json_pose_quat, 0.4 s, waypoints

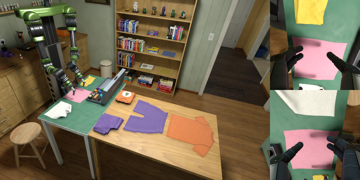R 518 -317 873, 0 0 -100, -97 -24 0, 63, tips 0 -41 145, 12 40 146, -12 40 146. L 489 -146 873, 0 0 -100, 99 17 0, 63, tips 0 41 145, 12 -40 147, -12 -39 147. Base. Camera 1687 -1157 1895, -37 72 -58, 87 49 6
{"right": {"position": [0.518, -0.317, 0.873], "rotation": [0.000, 0.787, -0.617, 0.001], "gripper": 0.063, "thumb": [0.000, -0.041, 0.145], "index": [0.012, 0.040, 0.146], "middle": [-0.012, 0.040, 0.146]}, "left": {"position": [0.489, -0.146, 0.873], "rotation": [0.001, -0.644, -0.765, 0.000], "gripper": 0.063, "thumb": [0.000, 0.041, 0.145], "index": [0.012, -0.040, 0.147], "middle": [-0.012, -0.039, 0.147]}, "base": [0.000, 0.000, 0.000]}

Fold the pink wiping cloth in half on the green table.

{"right": {"position": [0.519, -0.320, 0.871], "rotation": [-0.001, 0.787, -0.617, -0.001], "gripper": 0.064, "middle": [-0.012, 0.040, 0.147]}, "left": {"position": [0.489, -0.150, 0.872], "rotation": [0.002, -0.644, -0.765, -0.001], "gripper": 0.064, "middle": [-0.012, -0.040, 0.147]}, "base": [0.000, 0.001, 0.000]}
